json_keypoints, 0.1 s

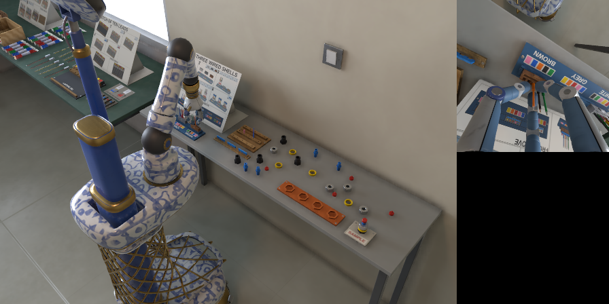R 429 219 841, 1 0 -100, 1 100 0, 11, tips 0 -14 146, 12 6 146, -11 6 146. Base. Camera -623 -1099 2099, 52 55 -66, 70 -72 -4
{"arm": {"points": [427.8, 218.7, 961.0, 428.9, 203.9, 840.9, 429.4, 234.5, 841.1], "thumb": [0.0, -13.7, 146.2], "index": [11.9, 6.0, 145.7], "middle": [-11.4, 6.2, 146.4]}, "base": [0.0, 0.0, 0.000]}

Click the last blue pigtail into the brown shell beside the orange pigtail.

{"arm": {"points": [427.8, 218.8, 965.2, 429.0, 203.5, 845.2, 429.5, 235.1, 845.3], "thumb": [0.0, -14.2, 146.2], "index": [12.2, 6.3, 145.7], "middle": [-12.4, 6.9, 146.5]}}
